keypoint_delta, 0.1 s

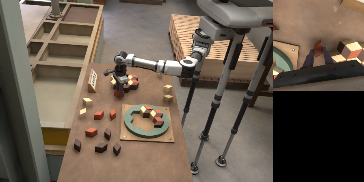R -19 967 1298, 1 100 0, -48 0 88, 30. Base. Camera 1020, 5 59 80, 100 -9 0

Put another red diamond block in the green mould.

R507465492486499525515499474 B500500500
